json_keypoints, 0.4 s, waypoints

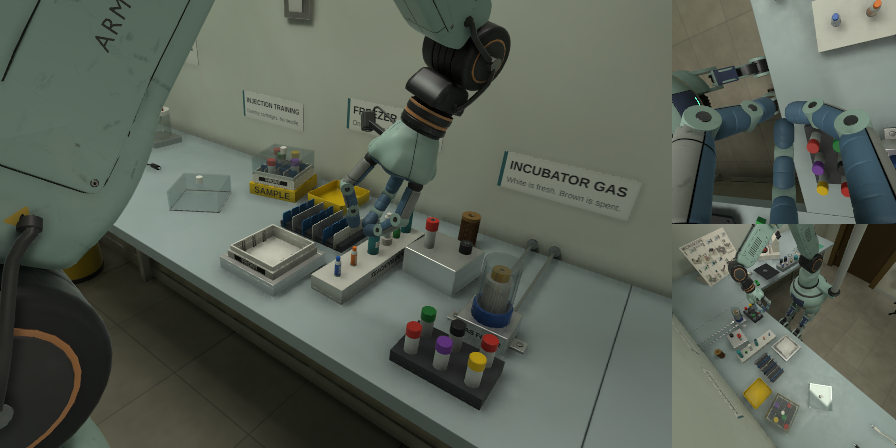R 405 39 181, -25 30 -92, 66 -65 -39, 8, tips 0 -17 145, 8 5 144, -8 5 144. Base. Camera -43 -270 469, 68 56 -47, 65 -76 4
{"arm": {"points": [434.8, 4.0, 292.1, 395.5, 48.6, 186.9, 414.1, 30.4, 176.0], "thumb": [0.0, -16.8, 144.9], "index": [8.4, 5.0, 143.8], "middle": [-8.4, 5.0, 143.8]}, "base": [0.0, 0.0, 0.000]}

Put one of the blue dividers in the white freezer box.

{"arm": {"points": [469.3, 41.8, 284.5, 440.8, 71.7, 170.7, 458.2, 44.8, 164.0], "thumb": [0.0, -17.1, 145.6], "index": [13.5, 8.3, 146.6], "middle": [-13.5, 7.5, 146.5]}}
